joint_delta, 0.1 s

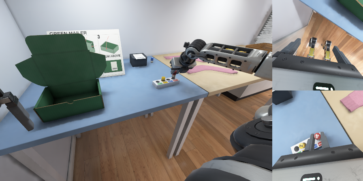R joints 45 94 -45 97 -112 59 41, 459 -583 70, 55 -31 -77, -50 -87 0, 21. L joints 156 13 -146 107 153 -61 42, 387 113 142, 0 0 -100, 0 -100 0, 110. Torso joints 300. Base. Head -36 35. Camera 111 -52 351, 66 -48 -57, -59 -81 0

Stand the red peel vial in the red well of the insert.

R496501495503496493507491
